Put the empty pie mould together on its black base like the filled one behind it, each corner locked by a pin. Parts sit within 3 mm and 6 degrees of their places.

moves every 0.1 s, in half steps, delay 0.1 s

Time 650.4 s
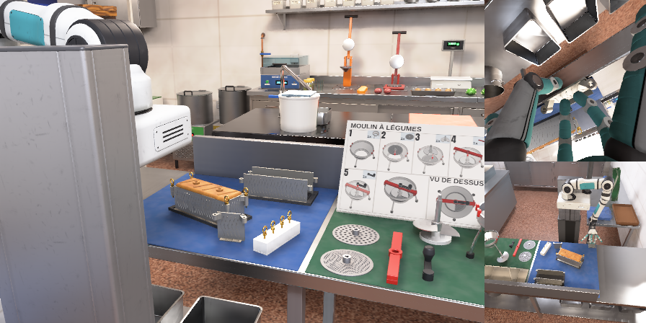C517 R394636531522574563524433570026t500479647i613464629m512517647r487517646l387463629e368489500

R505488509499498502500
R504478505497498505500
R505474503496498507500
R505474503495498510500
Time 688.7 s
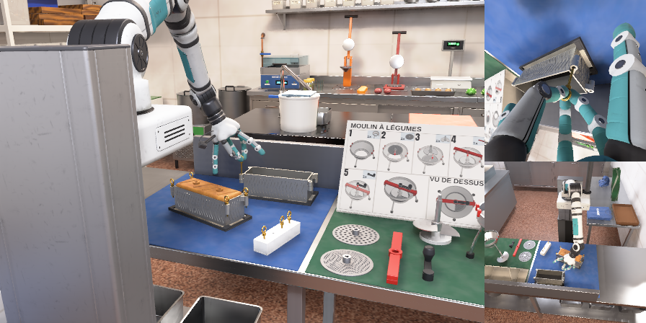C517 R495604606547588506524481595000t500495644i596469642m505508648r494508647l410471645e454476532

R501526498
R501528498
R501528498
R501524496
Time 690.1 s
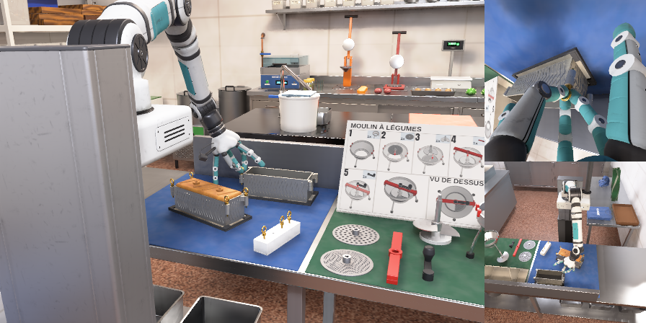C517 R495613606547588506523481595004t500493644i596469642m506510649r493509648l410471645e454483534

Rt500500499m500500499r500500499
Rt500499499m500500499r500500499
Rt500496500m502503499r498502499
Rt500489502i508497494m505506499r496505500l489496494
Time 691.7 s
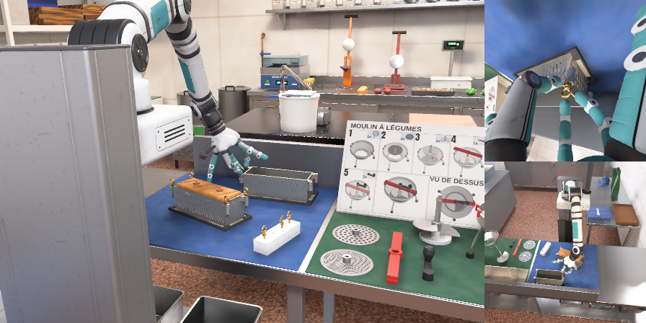C517 R494610606546589507525480595030t500477647i612463629m514519647r486518647l387463629e454479533

R469432486520520525500
R462430478528528532500
R466442460529536535500
R473466435525542536500
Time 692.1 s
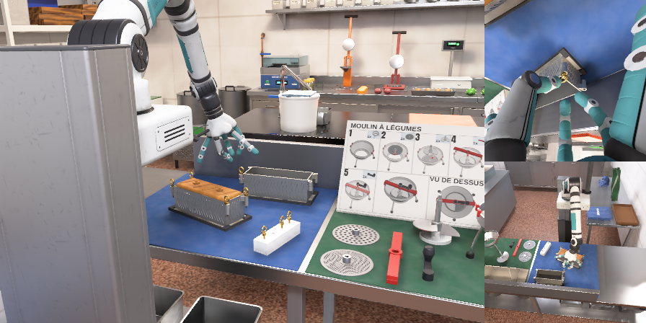C517 R486597602529594516547471583030t500477647i613463629m514519647r486519647l387463629e455462525

R483486420523544535500
R496496414522548531500
R507496417520550527500
R518494420521552521500
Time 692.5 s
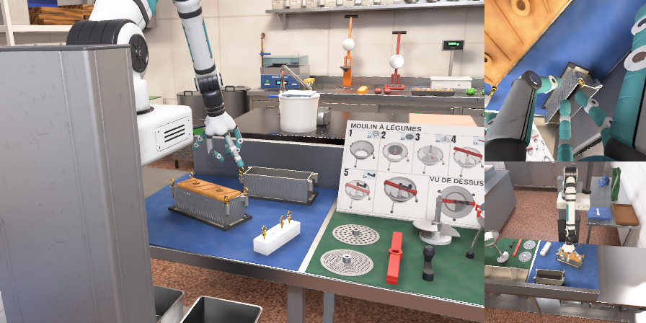C517 R484595585514596525578474557030t500477647i613463629m514519647r486519647l387463629e459450515

R527492421520554517500
R532490424519554515500
R537490427521554515500
R542490430520554513500
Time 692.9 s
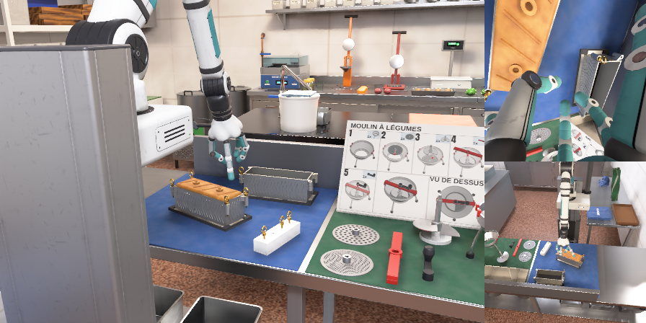C517 R490593570514593534596479517030t500477647i613463629m514519647r486519647l387463629e463444507

R546490428518554511500
R551496425517554508500
R556504421516554506500
R559518416514554504500
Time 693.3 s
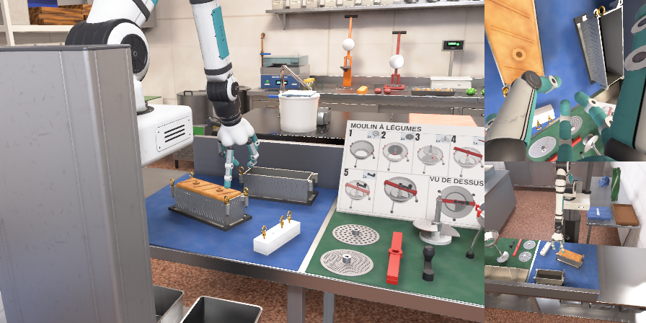C517 R501593555523589539596486476030t500477647i613463629m514519647r486519647l387463629e469441500

R557530415509554504500
R553542416506552500500
R551548419504550499500
R549550417501546498500
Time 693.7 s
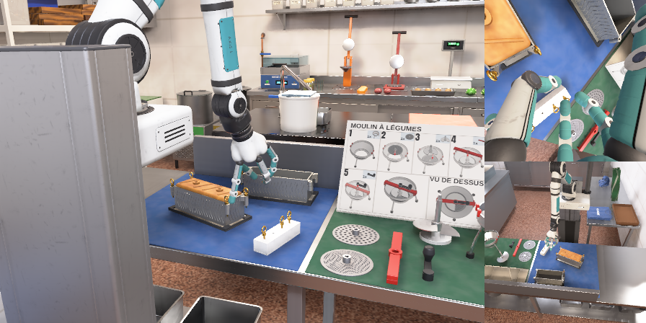C517 R513601537535588533580490441030t500477647i613463629m514519647r486519647l387463629e479446500

R544548421501544496500
R538548429498538494500
R530544444498530494500
R518536470501518496500
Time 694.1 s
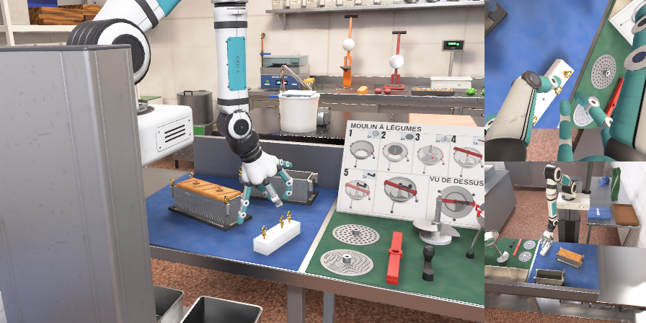C517 R522611522545586522560488421030t500477647i613463629m514519647r486519647l387463629e488455503

R509526489
R501512498499502498500
hold
hold
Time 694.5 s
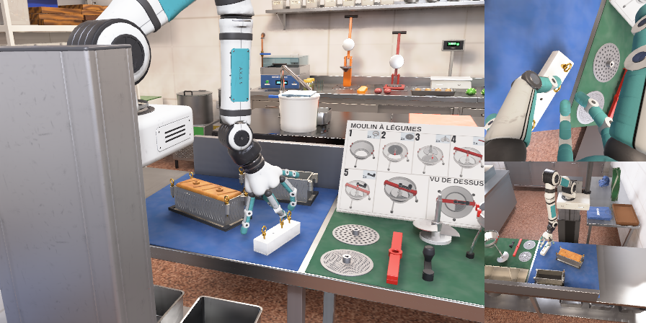C517 R523614521547586520557488419030t500477647i613463629m514519647r486519647l387463629e490459504

hold
hold
hold
R500498500
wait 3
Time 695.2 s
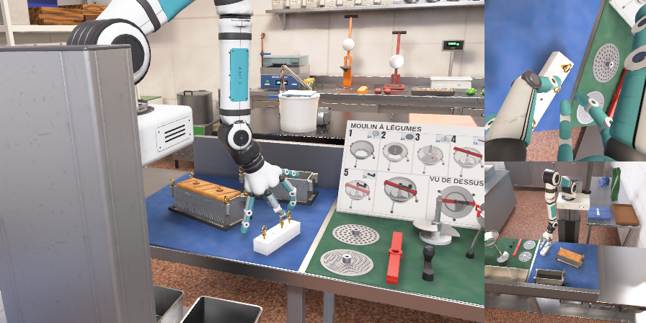C517 R523614521547586520557488419030t500477647i613463629m514519647r486519647l387463629e490459504

R500514500t500503500m498497500r502498500
R500530500t500505500m497496500r503496500
R499534498t500506500m497495500r503496500
R499526496t500506500m497495500r503496500
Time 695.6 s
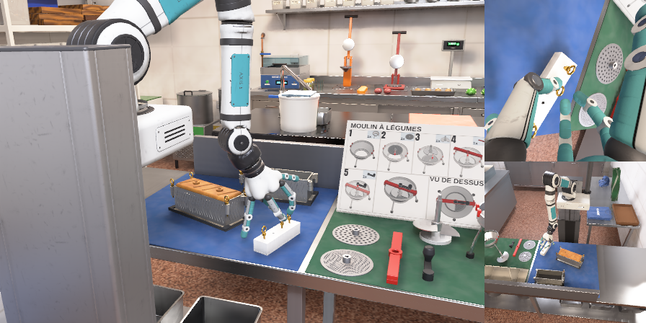C517 R523619522547586520557488419022t500481647i613463629m511516647r489516647l387463629e492464507

R499514496t500506500m497495500r503496500
Rt500506500m496495500r503496500
Rt500506500m496495500r503495500
Rt500506500m496495500r503495500
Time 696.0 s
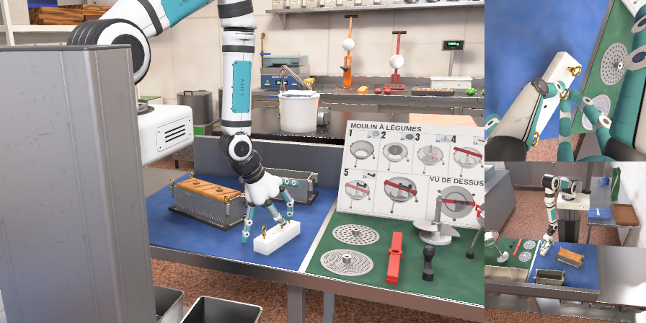C517 R523621522547586520557488419009t500489647i613463629m508510647r492511647l387463629e493466507

Rt500506499m496495499r504495499
Rt500503499m495493501r504495499
R499500498t500507496i499500501m495493496r505494496
Rt500518487i497501503m489485486r511486488l503501503
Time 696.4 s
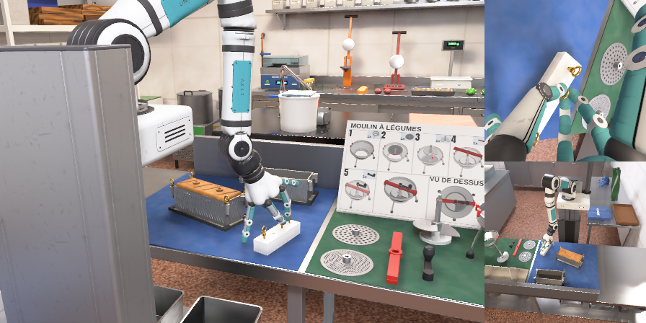C517 R523621522547586520557488419003t500491647i612463629m506507650r493508648l387463629e493466507

Rt500528478i494502505m484479477r516479481l506502505
Rt500529476i494502505m483477476r517478479l508502506
R499498498i494502505m483477478l506502505
Ri494502505l506502505
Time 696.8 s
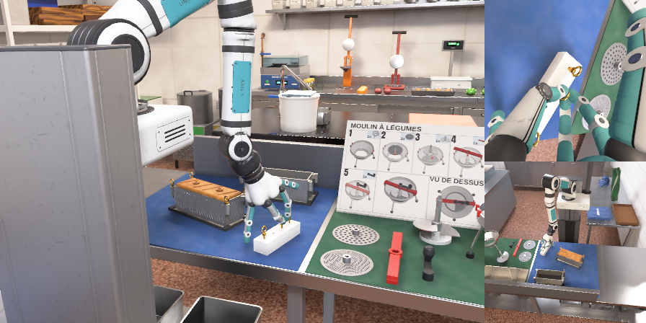C517 R523622522547586520557488419000t500494645i606465635m506507647r494508646l395466635e493466507

R499496498t500527478i494502504l506502504
R499486498i494502504l506502504
R499470498i494502504l506502504
R501446498i494502504l507502504
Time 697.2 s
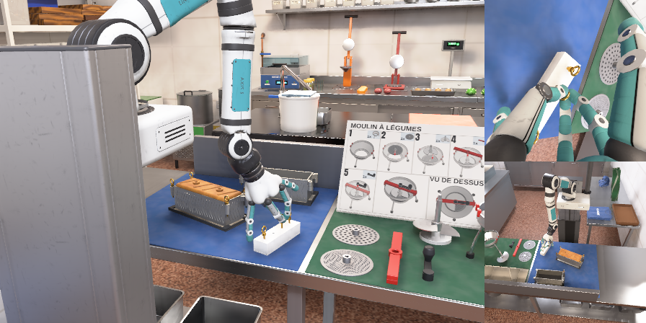C517 R523619522547586520557488419000t500494645i599468640m506507647r494508646l401468640e491463506

R509424504501502496500i493502504
R531420520503506489500i494502504
R549426540505510482500i495502503m484477479l503501501
R565440552506514477500r516477479l503501501
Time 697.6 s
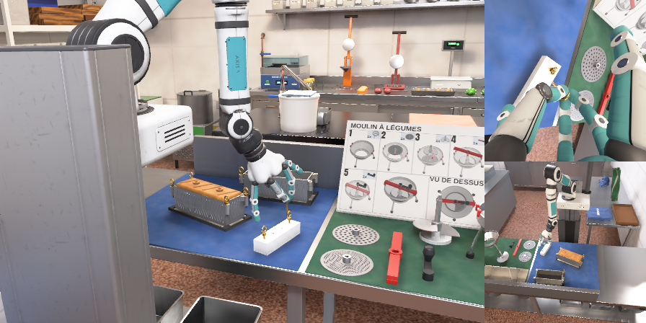C517 R529603526554582520553485416000t500494645i592470644m506507647r494508646l408470644e485451501

R575450557505518474500i499501500l503501501
R579454556504524472500
R580454554504528472500i499500500
R581452549504536472500
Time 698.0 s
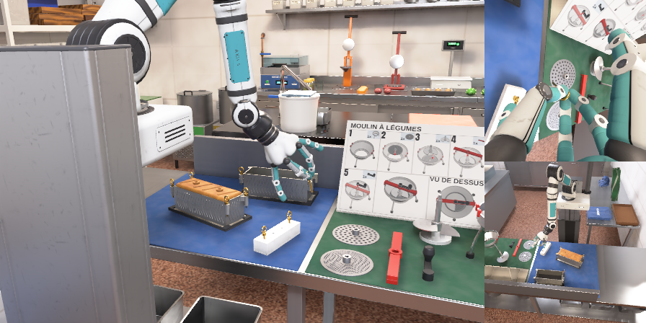C517 R546592538571569512535480409000t500494645i590471645m506507647r494508646l410471645e482453505

R579450550503542474500
R566460548501548481500
R550472544501552487500
R529490544501554498500
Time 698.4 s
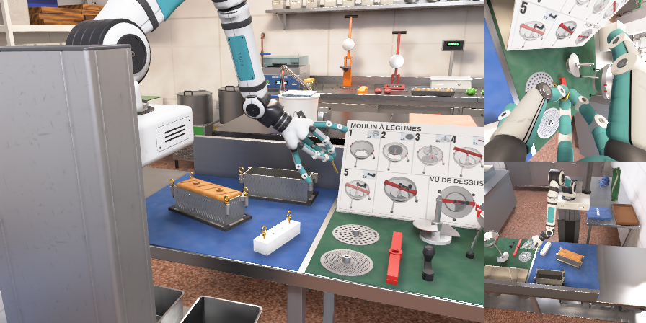C517 R561584548580558486499478402000t500494645i590471645m506507647r494508646l410471645e481460512

R510504549504554507500m484478480r517477478
R492520560507552517500
R475534574510546526500
R466542585513538532500
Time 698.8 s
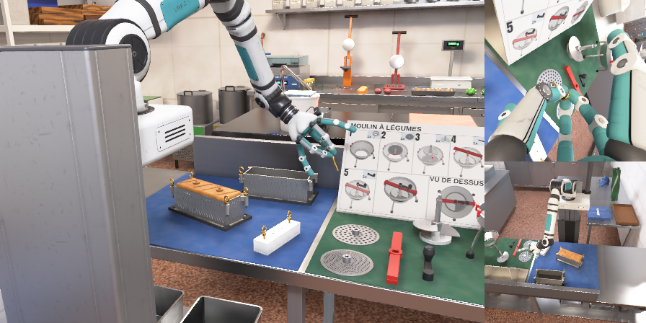C517 R560588560563567461466480408000t500494645i590471645m506507647r494508646l411471645e482475521

R463542590518528532500
R471536587520520527500
R480528581521512521500
R489522562517506514500
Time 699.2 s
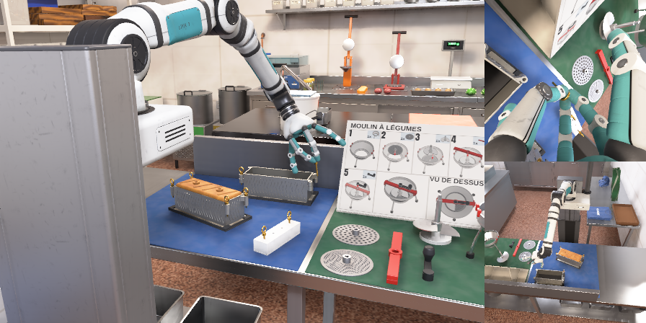C517 R553597579542583462455483412000t500494645i590471645m506507647r494508646l411471645e483493526

R494518537511504509500
R496512516
Rm485478481r517477477
hold
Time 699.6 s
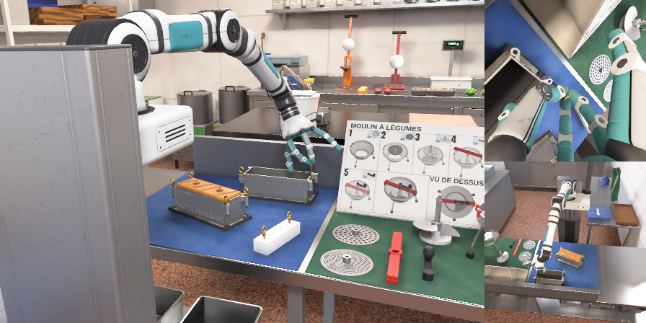C517 R551600585537586465454485412000t500494645i590471645m506507647r495508646l411471645e483499527

R501498496502500499500
hold
hold
R501500498502498501500
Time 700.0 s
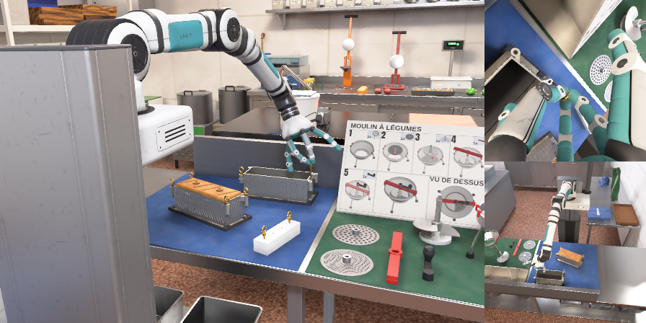C517 R552600584537586466454485412000t500494645i590471645m506507647r495508646l411471645e483498527

R501504498503498503500
R503508497504498505500
R503514495504498507500
R501518496
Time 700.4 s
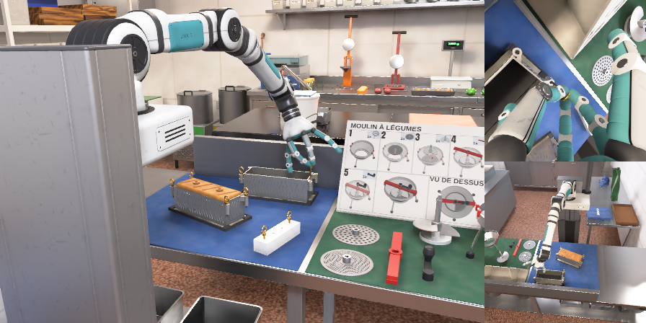C517 R552602584535588469456486411000t500494645i590471645m506507647r495508646l411471645e484499526

R499520496
R499522498t501527477m485479482r518476477
R499524498
R499526498
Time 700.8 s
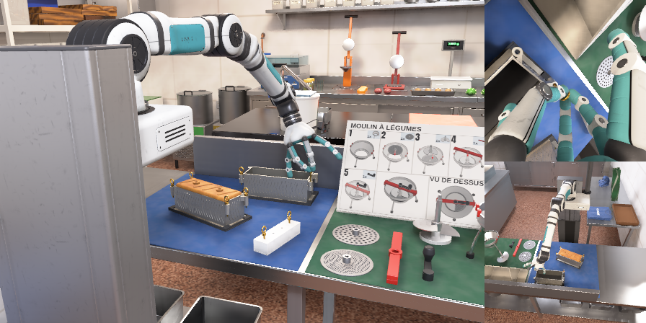C517 R552607584534589469456486411000t500494645i590471645m506507648r495508646l411471645e485503526

R499526496
R499522496
R499518496
R499510498
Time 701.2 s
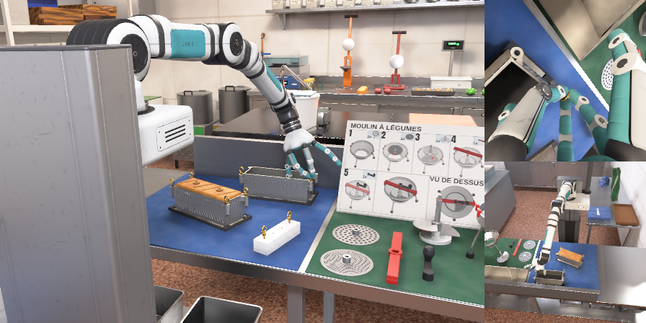C517 R552613584534589469456486411000t500494645i590471645m506507648r495508646l411471645e485508527

hold
Rt501527478r518476476
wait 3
Rt501527478m486479482r518475476
R498500494t501527478
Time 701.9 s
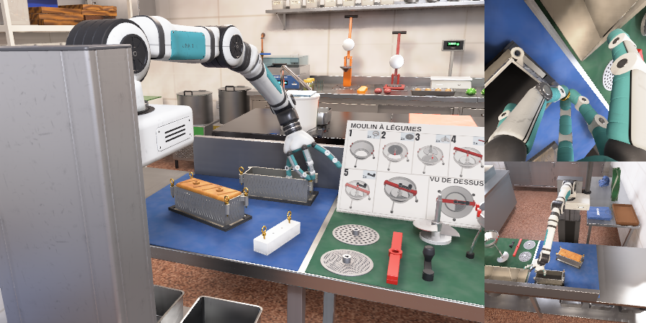C517 R552613584534589469456486411000t500494645i590471645m506507648r495508646l411471645e485508527

Rt501527478
Rt501527478
Rt501527478
Rt502527478
Rt501520485m489485488r513482484
R499500496496500495500t500506496m497495497r504494496
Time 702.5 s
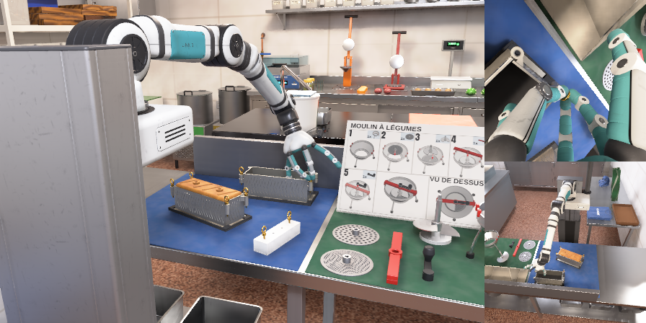C517 R552613584534589469456486411001t500494645i590471645m506508648r495508646l411471645e485508527

R499500496494500487500t500499500m501500500r499500500
R498500499496500487500
R498500499497500488500t500500499m500500499r500500499
Rt500500499m500500499r500500499
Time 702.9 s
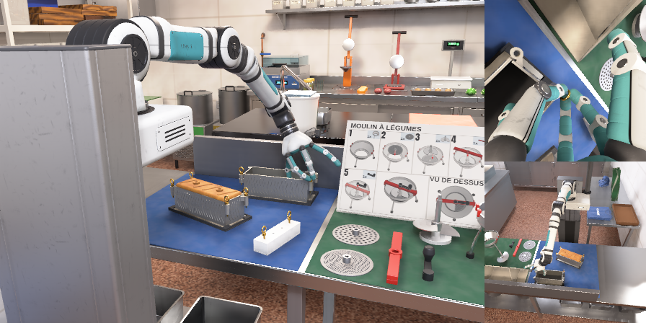C517 R552613584541584466455487412005t500492646i590471645m508509648r494510647l411471645e483509528

Rt500497499m501502499r498502499
Rt500492500i509497495m503506499r496505500l491497495
Rt500486501i515495491m505507499r494507500l484495491
Rt500488502i516495490m506508500r494508501l484495490
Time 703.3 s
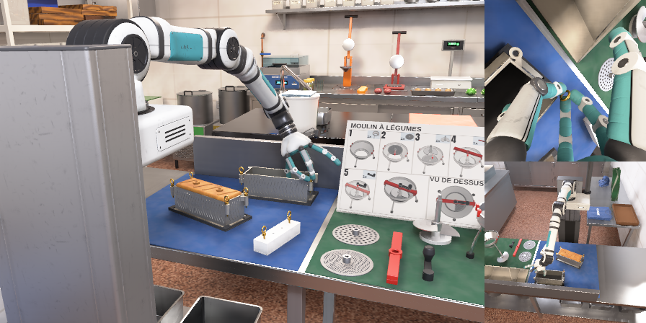C517 R552613584542584466455487412017t500484645i597468641m510513647r490514646l403468641e482509528

Ri514496490m504506500l487496490
Ri509497493l491497493
Ri506498495r499501500l494498495
hold
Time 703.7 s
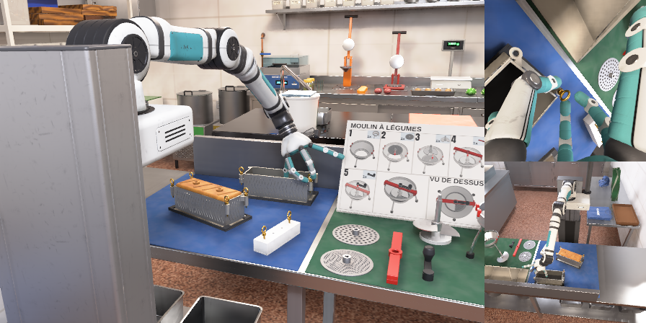C517 R552613584542584466455487412031t500477647i612464630m514519647r486519647l388464630e482509528

hold
Rl499500499
R499494496
R499482496
R501466496
R505444488497498497500
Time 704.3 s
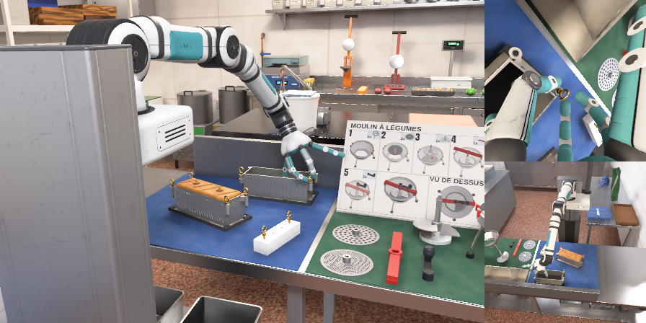C517 R552611584542584466455487412031t500477647i612463630m514519647r486519647l387464629e482506528

R510428476494496493500
R519432449489492484500
R529444421483486478500
R538454408481476470500
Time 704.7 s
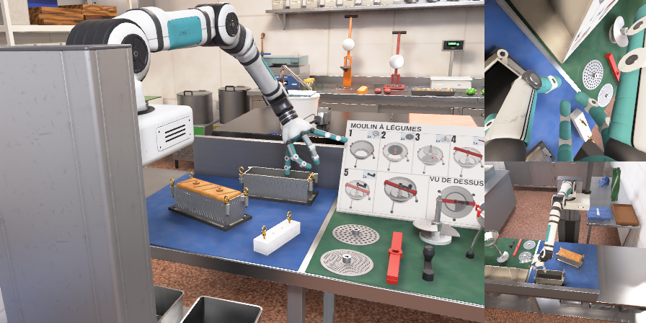C517 R555598577551578463458485410031t500477647i612463630m514519647r486519647l387464629e482488526

R541458411484468467500
R534470424487458470500
R523480437491452477500
R502496449494448487500
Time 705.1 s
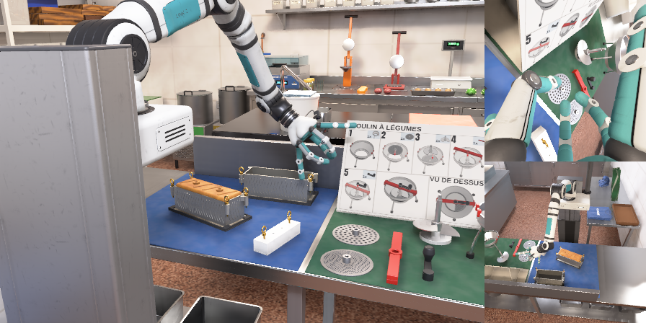C517 R564590560574561473479483404031t500477647i612463630m514519647r486519647l387464629e482472519

R483510457497446497500
R463530457498446507500
R443546454497448518500
R429556450497454524500
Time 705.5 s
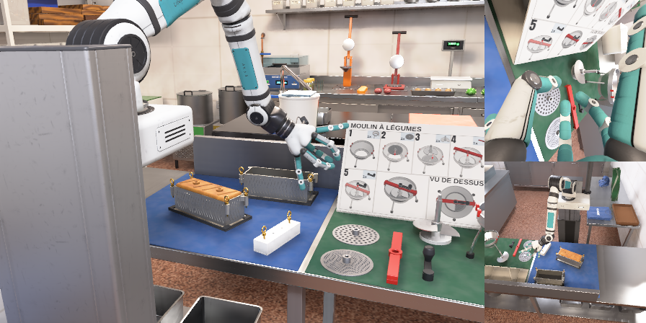C517 R559594551579561502517481403031t500477647i612463630m514519647r486519647l387464629e484463513

R424556447495460526500
R426552444493468527500
R427548442494474529500
R431544443493478527500
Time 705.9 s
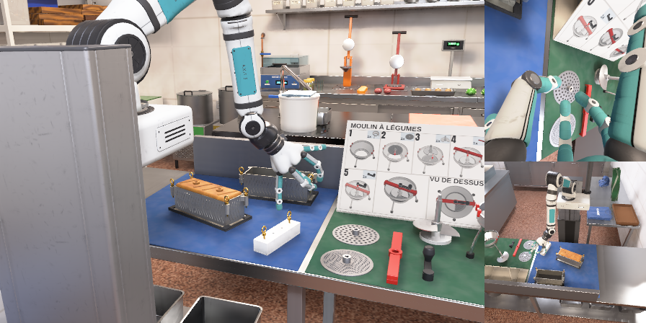C517 R542606541563575519546483413031t500477647i612463630m514519647r486519647l387464629e487460508

R438538445495484524500
R454528455495490518500
R472516467495496512500
R487506483497498505500
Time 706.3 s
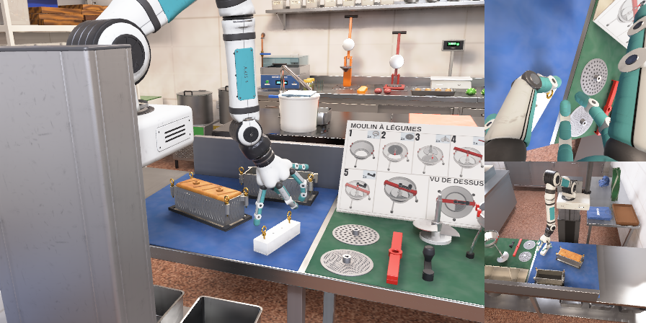C517 R530614530549585521557488419031t500477647i612463630m514519647r486519647l387464629e490460505

R496502493
hold
hold
R499514498t500501500m499499500r500499500
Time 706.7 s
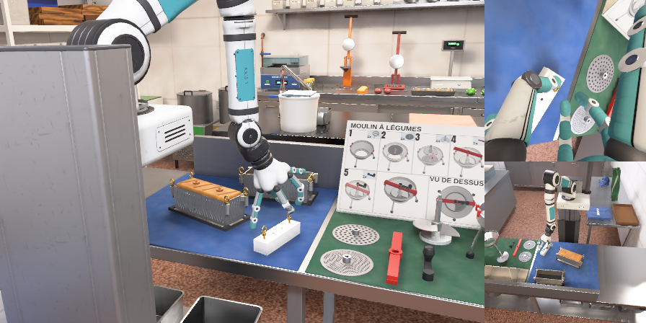C517 R529615529547586521558488419031t500477647i612463630m514519647r486519647l387464629e490460505

R499528498t500505500m497496500r502497500
R499532498t500505500r503496500
R502526499t500506500m497495500r503496500
R499514498t500506500m497495500r503496500
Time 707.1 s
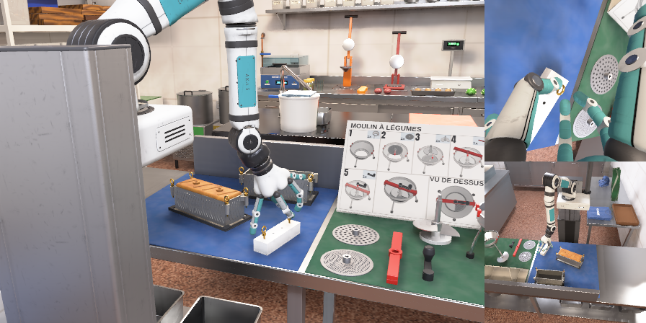C517 R529620529547586521558488419023t500481647i612463630m512516647r488516647l387464629e492466508

R499504498t500506500m497495500r503496500
R499498498t500506500m496495500r503496500
Rt500506500m496495500r504495500
Rt500506499m496495499r504495499
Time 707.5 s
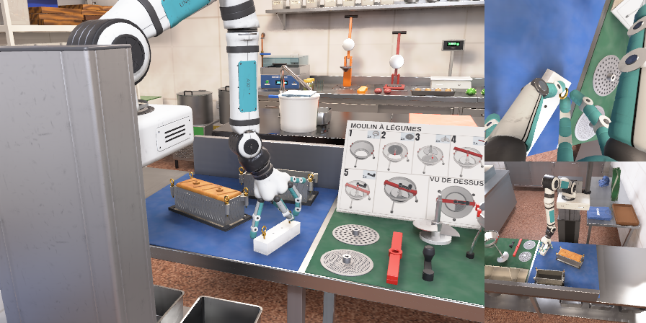C517 R529622529547586521558488419010t500489647i612463630m508511647r491512647l387464629e492467508

Rt500506499m496494500r504495499
Rt500501499m497496500r504495499
Rt500512493i499500501m492490493r507491494l502501502
Rt500523483i496501503m486482483r513483485l506502505
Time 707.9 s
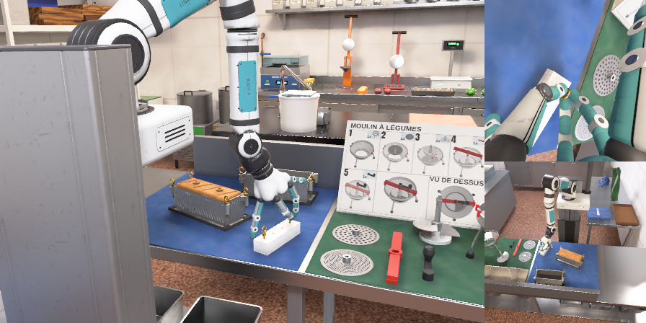C517 R529621529547586521558488419004t500491647i612463630m506508649r493509648l387464629e492467508

Rt500531475i493502506m483477476r517478478
Rt500529476i494502505m483478478l506502505
Rt500529477i494502505m483477479l506502505
R499496498i494502505l506502505
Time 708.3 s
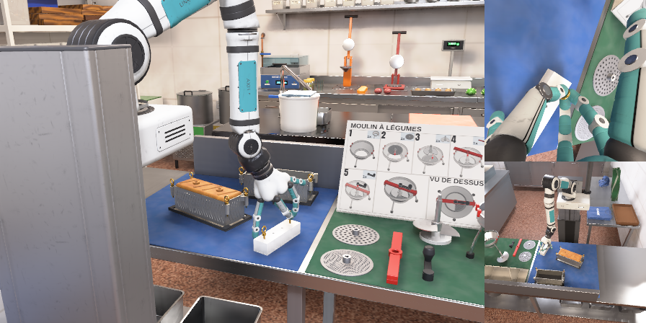C517 R529622529547586521558488419000t500494646i606465635m505507647r494507646l394466635e492467508

R499486498i494502504l506502504
R498470499499498502500i495502504l507502504
R491444505495490504500r516478480l507502504
R485422515491480505500i497501502l507502504
